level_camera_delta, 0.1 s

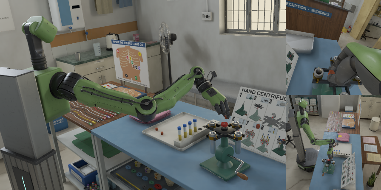R 313 549 1183, 35 93 -6, 24 -15 -96, 4, tips 15 32 124, 16 58 126, 6 45 62, -10 43 56. Base. Camera 791, -3 33 94, 100 10 0

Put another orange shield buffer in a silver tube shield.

R519497439510518499496t501512497i502488496m500500500r500500500 B500500500
